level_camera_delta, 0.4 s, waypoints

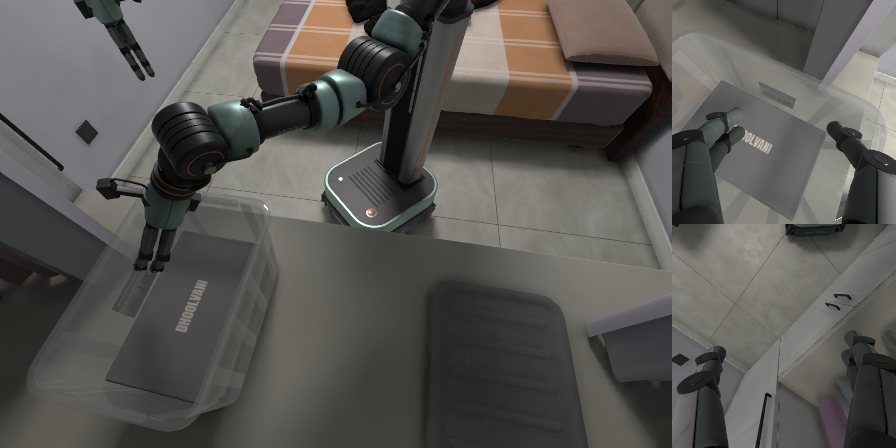R -502 417 729, 0 100 0, 57 0 -82, 126, tips 0 -75 146, 12 74 147, -12 74 147. L -330 449 246, -61 78 -15, -23 0 97, 92, tips 0 57 146, 12 -51 146, -12 -52 147. Camera 731, -3 86 51, 100 3 0

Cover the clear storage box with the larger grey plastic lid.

R501500499500500500500 L593485459498522505471t500487500i500520500m500519500
